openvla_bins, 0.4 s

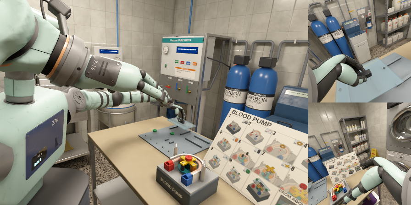R -32 -16 329, 19 32 93, 95 17 -25, 81, tips 13 -10 103, 18 89 104, 3 90 105. L 171 110 1155, 23 97 -10, -80 13 -58, 8, tips 12 -29 104, 20 -49 105, 4 -50 105. Base. Camera 516, 5 -96 -28

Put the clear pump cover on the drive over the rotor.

128 128 128 128 128 128 255 128 128 128 128 128 128 128 128 128 124 118 55 126 127 128 0 128 128 128 128 128 128 128 128 128 128 128 128
